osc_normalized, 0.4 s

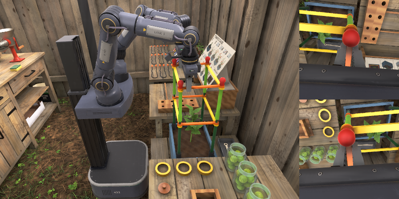R 481 -371 1133, 1 0 -100, -2 100 0, 12. L 477 -113 1134, 1 0 -100, -2 100 0, 12. Base. Camera 344 -1137 1561, -4 85 -53, 100 1 -6

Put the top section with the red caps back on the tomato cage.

[0.004, -0.001, -0.052, 0.001, 0.006, 0.000, 1.00, 0.005, 0.004, -0.059, 0.000, 0.000, 0.000, 1.00, 0.000, 0.000, 0.000]
